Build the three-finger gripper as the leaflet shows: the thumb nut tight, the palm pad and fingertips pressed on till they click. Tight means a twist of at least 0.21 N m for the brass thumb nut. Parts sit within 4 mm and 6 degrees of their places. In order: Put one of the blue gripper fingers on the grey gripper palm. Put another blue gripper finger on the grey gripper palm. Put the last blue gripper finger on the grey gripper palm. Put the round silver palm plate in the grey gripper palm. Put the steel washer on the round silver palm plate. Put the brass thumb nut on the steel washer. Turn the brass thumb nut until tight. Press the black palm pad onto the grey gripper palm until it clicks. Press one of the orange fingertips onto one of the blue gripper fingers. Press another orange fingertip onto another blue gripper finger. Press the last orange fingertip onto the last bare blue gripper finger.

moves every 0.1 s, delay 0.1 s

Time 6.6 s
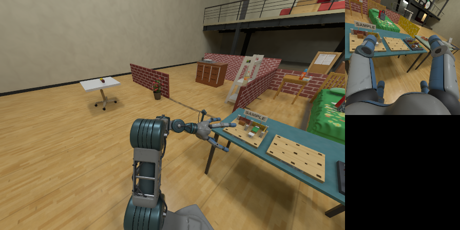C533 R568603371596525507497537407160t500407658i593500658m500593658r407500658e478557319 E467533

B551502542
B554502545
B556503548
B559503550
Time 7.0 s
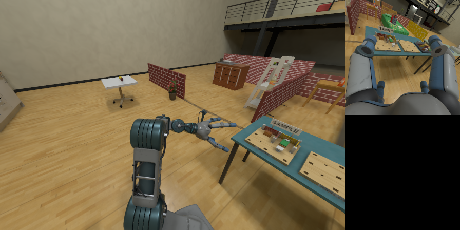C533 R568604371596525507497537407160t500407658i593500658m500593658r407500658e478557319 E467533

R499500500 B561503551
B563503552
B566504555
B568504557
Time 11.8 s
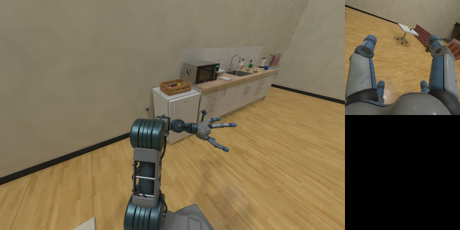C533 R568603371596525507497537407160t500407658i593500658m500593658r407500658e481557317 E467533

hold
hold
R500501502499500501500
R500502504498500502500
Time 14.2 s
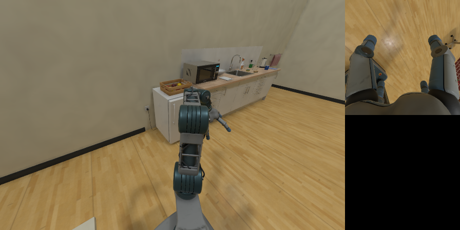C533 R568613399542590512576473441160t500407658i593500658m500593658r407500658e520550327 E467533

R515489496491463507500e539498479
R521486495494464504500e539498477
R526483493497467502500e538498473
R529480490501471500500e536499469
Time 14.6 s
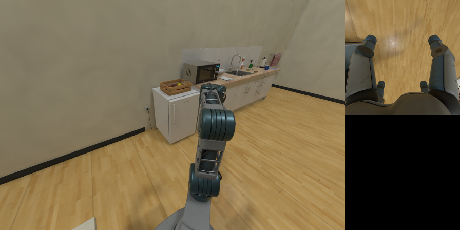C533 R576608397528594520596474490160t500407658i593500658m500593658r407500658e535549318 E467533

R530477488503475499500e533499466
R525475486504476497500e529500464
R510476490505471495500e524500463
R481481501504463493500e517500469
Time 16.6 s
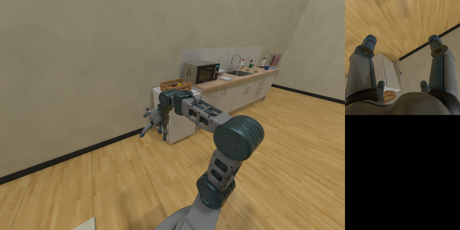C533 R472603383464587534433450556160t500407658i593500658m500593658r407500658e543549306 E467533

hold
hold
hold
E502500
E515502
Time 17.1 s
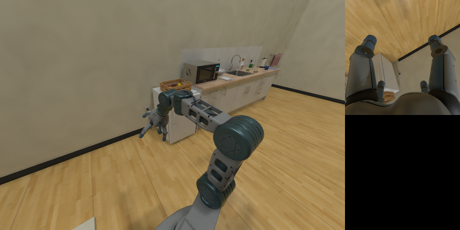C533 R472603383463587533433450556160t500407658i593500658m500593658r407500658e543549306 E467533

E539504
E569507
E599510
E625512
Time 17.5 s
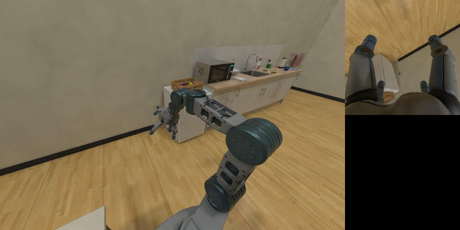C534 R502602385470587540445450567160t500407658i593500658m500593658r407500658e557549297 E478534

E645514
E656516
E659516
E654516
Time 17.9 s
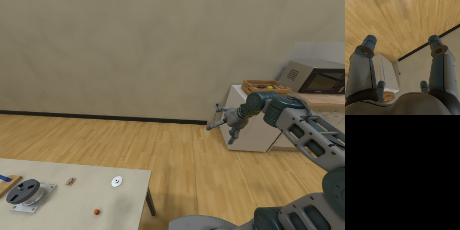C538 R594601354499587550495450587160t500407658i593500658m500593658r407500658e587547250 E514538

E641514
E621512
E594509
E562506
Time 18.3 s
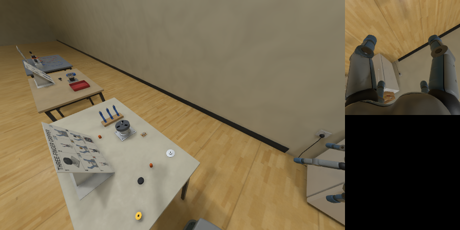C541 R649600279528587541545450574160t500407658i593500658m500593658r407500658e584546197 E549541

hold
hold
hold
hold
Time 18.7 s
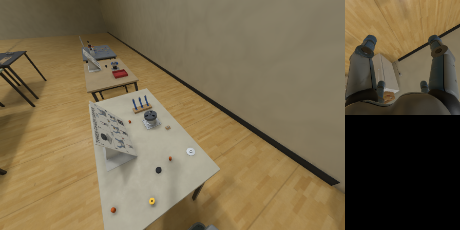C542 R655599255534587536556450566160t500407658i593500658m500593658r407500658e578546185 E558542

hold
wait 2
B503500500
B510500500
R501501501 B520500500
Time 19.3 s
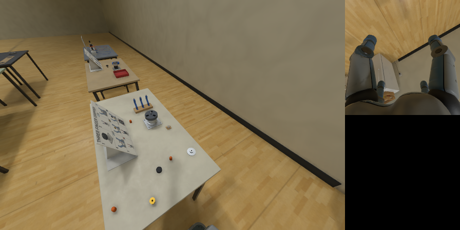C542 R655599254534587536557450566160t500407658i593500658m500593658r407500658e579546185 E558542

B531500500
B540500500
B548500500
B555500500
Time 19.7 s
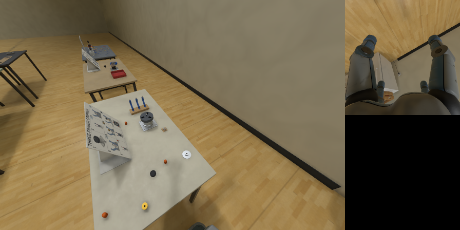C542 R655599254534587536557450566160t500407658i593500658m500593658r407500658e580546186 E558542

B561500500
B565500501
B566500501
B566500501
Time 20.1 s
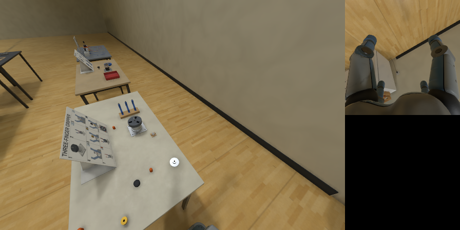C542 R655599254534587536557450566160t500407658i593500658m500593658r407500658e581546186 E558542

B565500501
B561500501
B555500501
B548500501
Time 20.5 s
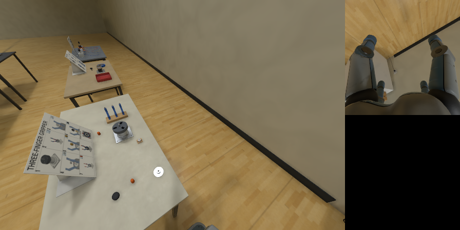C542 R655600254534587536557450566160t500407658i593500658m500593658r407500658e580546186 E558542

B540500500
B531500500
B521500500
B510500500
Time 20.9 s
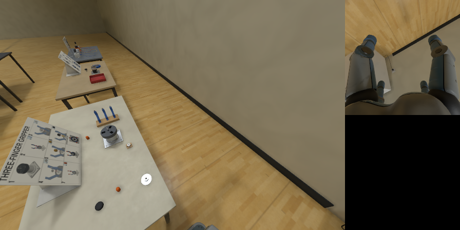C542 R655600254534587536557450566160t500407658i593500658m500593658r407500658e578546185 E558542

B504500502
B505500507
B510500514
B515500520
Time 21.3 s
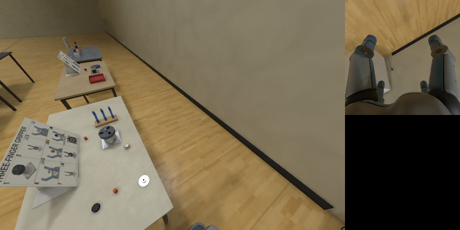C542 R655599254534587536557450566160t500407658i593500658m500593658r407500658e579546185 E558542

B520500526
B525501531
R500500501 B529501537
B533501542
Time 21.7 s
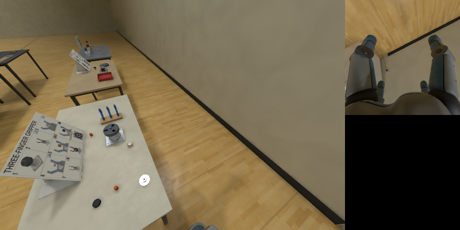C542 R655599254534587536557450566160t500407658i593500658m500593658r407500658e579546186 E558542

R500500501 B538502547
B542502552
B546502555
B549503560
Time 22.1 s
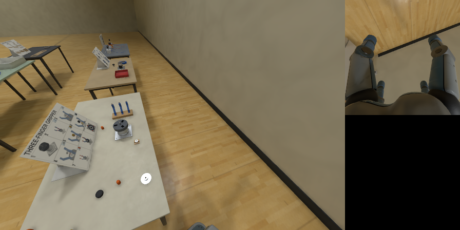C542 R655599255534587536557450566160t500407658i593500658m500593658r407500658e580546187 E558542

B553503566
B556504568
R500500501500499500500 B558504571
B560504574
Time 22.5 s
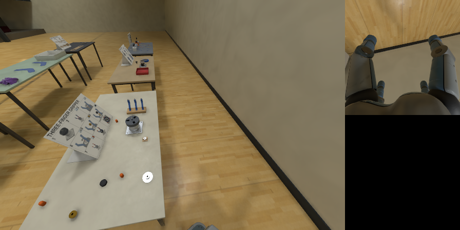C542 R655599255534587537556450566160t500407658i593500658m500593658r407500658e581546188 E558542

B563505576
B565505579
B566505580
B567505581
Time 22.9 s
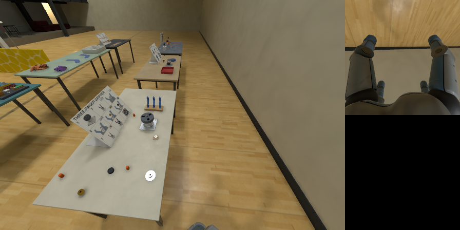C542 R655599255534587537556450566160t500407658i593500658m500593658r407500658e581546188 E558542

B567506583
B568506583
R499500501 B568506581
B567505580
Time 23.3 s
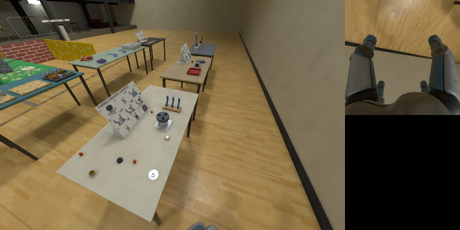C542 R655599255534587537556450566160t500407658i593500658m500593658r407500658e582546188 E558542

B566506581
B566506581
B564505577
B562505573
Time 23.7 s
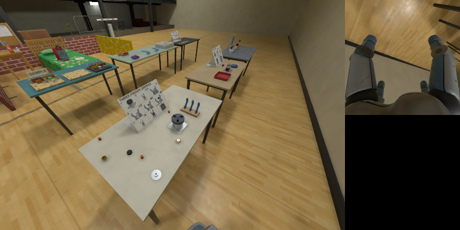C542 R655599255534587537556450566160t500407658i593500658m500593658r407500658e581546188 E558542

B560505573
B558505571
B555504566
B552504561
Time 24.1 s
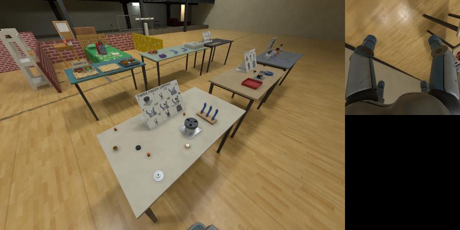C542 R655599255533587537556450566160t500407658i593500658m500593658r407500658e581546187 E558542

B548503557
B545503552
B541503547
R500500499 B537502543
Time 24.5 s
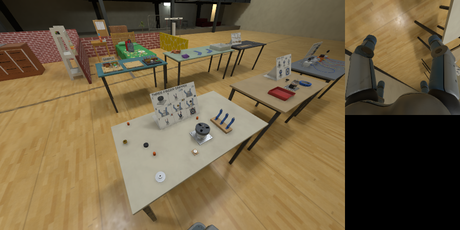C542 R655599255534587537556450566160t500407658i593500658m500593658r407500658e580546187 E558542

B532502536
B528502530
B524501524
B519501517
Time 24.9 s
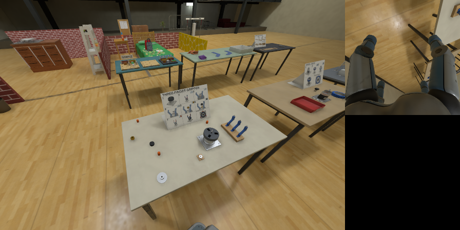C542 R655599255534587537556450566160t500407658i593500658m500593658r407500658e579546185 E558542

R500499498500501500500 B514501513
B510501510
B505501505
hold
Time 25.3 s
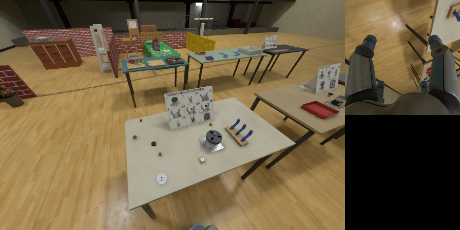C542 R655599254534587536557450566160t500407658i593500658m500593658r407500658e578546184 E558542

hold
hold
hold
hold
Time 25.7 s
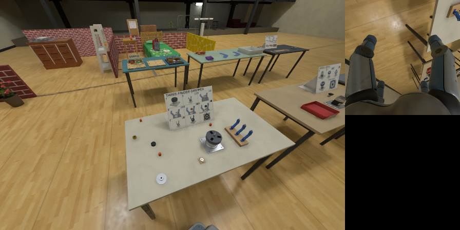C542 R655599254534587536557450566160t500407658i593500658m500593658r407500658e578546184 E558542

hold
hold
hold
hold
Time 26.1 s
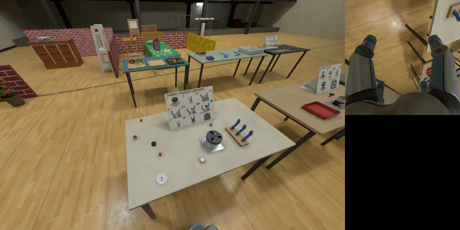C542 R655599254534587536557450566160t500407658i593500658m500593658r407500658e578546184 E558542

B500500500
Ri506500497r494500497
Ri517500491r483500491
Ri519500490r481500490
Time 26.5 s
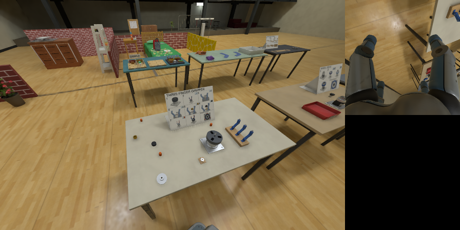C542 R655599254534587536557450566160t500407658i599500655m500593658r401500655e578546184 E558542

Ri521500487r479500487
Ri517500488r483500488
Ri512500490r488500490
hold
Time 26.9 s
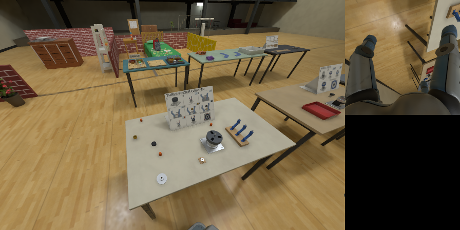C542 R655599254534587536557450566160t500407658i621500641m500593658r379500641e578546184 E558542

hold
hold
B502500505
B504500512
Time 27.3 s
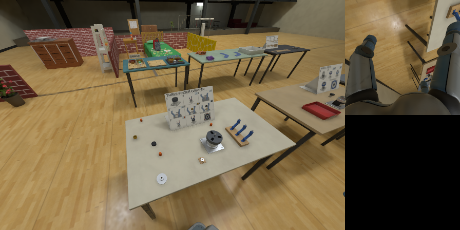C542 R655599254534587536557450566160t500407658i624500638m500593658r376500638e578546185 E558542

B507500521
R500500501 B509500528
B512500535
B514501542
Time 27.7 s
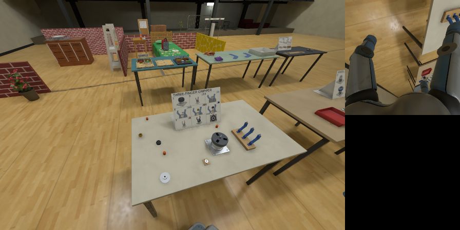C542 R655599255534587536557450566160t500407658i624500638m500593658r376500638e578546185 E558542

R500500501 B516501549
B518501554
B520501559
B522501565
